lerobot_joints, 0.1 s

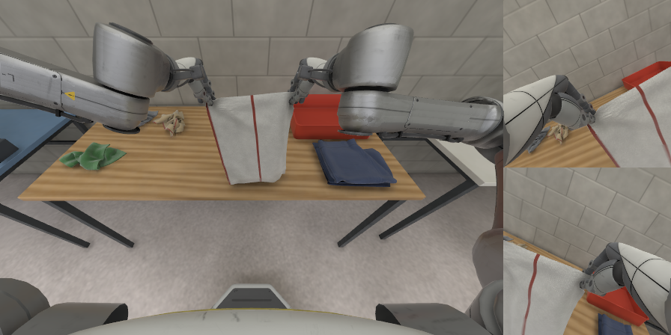R joints 71 63 -52 142 40 -87 93, 585 -115 397, 36 23 -91, 93 0 37, 0, tips 18 47 134, 26 56 136, 4 52 135, -11 51 131. L joints 119 74 -113 142 34 -59 120, 585 118 398, 36 -22 -91, -93 0 -37, 0, tips 17 -43 135, 25 -53 135, 4 -50 135, -12 -51 131. Torso joints 727. Base. Head 0 49. Camera 134 0 623, 66 0 -75, 0 -100 0
{"right_j1.pos": 71.3, "right_j2.pos": 62.5, "right_j3.pos": -52.2, "right_j4.pos": 142.0, "right_j5.pos": 40.5, "right_j6.pos": -87.4, "right_j7.pos": 93.5, "right_grip.pos": 0, "right_thumb_x.pos": 18.0, "right_thumb_y.pos": 47.5, "right_thumb_z.pos": 134.0, "right_index_x.pos": 25.7, "right_index_y.pos": 56.4, "right_index_z.pos": 136.3, "right_middle_x.pos": 4.1, "right_middle_y.pos": 51.6, "right_middle_z.pos": 135.5, "right_ring_x.pos": -11.4, "right_ring_y.pos": 51.5, "right_ring_z.pos": 131.4, "left_j1.pos": 119.1, "left_j2.pos": 74.0, "left_j3.pos": -112.9, "left_j4.pos": 142.1, "left_j5.pos": 34.0, "left_j6.pos": -58.9, "left_j7.pos": 120.4, "left_grip.pos": 0, "left_thumb_x.pos": 17.3, "left_thumb_y.pos": -43.4, "left_thumb_z.pos": 134.7, "left_index_x.pos": 25.2, "left_index_y.pos": -53.3, "left_index_z.pos": 135.4, "left_middle_x.pos": 4.1, "left_middle_y.pos": -50.2, "left_middle_z.pos": 135.3, "left_ring_x.pos": -11.7, "left_ring_y.pos": -51.5, "left_ring_z.pos": 130.8, "t1.pos": 726.8, "forward.pos": 0.0, "left.pos": 0.0, "turn_left.pos": 0.0, "pan.pos": 0.1, "tilt.pos": 48.6}

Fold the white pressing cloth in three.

{"right_j1.pos": 71.3, "right_j2.pos": 62.6, "right_j3.pos": -52.2, "right_j4.pos": 142.0, "right_j5.pos": 40.5, "right_j6.pos": -87.3, "right_j7.pos": 93.4, "right_grip.pos": 0, "right_thumb_x.pos": 22.0, "right_thumb_y.pos": 80.5, "right_thumb_z.pos": 116.0, "right_index_x.pos": 19.3, "right_index_y.pos": 33.8, "right_index_z.pos": 125.9, "right_middle_x.pos": 5.3, "right_middle_y.pos": 39.9, "right_middle_z.pos": 129.4, "right_ring_x.pos": -11.4, "right_ring_y.pos": 51.8, "right_ring_z.pos": 131.5, "left_j1.pos": 119.1, "left_j2.pos": 74.0, "left_j3.pos": -112.9, "left_j4.pos": 142.1, "left_j5.pos": 34.0, "left_j6.pos": -58.9, "left_j7.pos": 120.4, "left_grip.pos": 0, "left_thumb_x.pos": 21.9, "left_thumb_y.pos": -80.1, "left_thumb_z.pos": 116.3, "left_index_x.pos": 19.2, "left_index_y.pos": -33.1, "left_index_z.pos": 126.1, "left_middle_x.pos": 5.4, "left_middle_y.pos": -40.9, "left_middle_z.pos": 129.6, "left_ring_x.pos": -11.7, "left_ring_y.pos": -51.6, "left_ring_z.pos": 130.9, "t1.pos": 726.9, "forward.pos": -0.1, "left.pos": 0.0, "turn_left.pos": 0.0, "pan.pos": 0.0, "tilt.pos": 48.6}
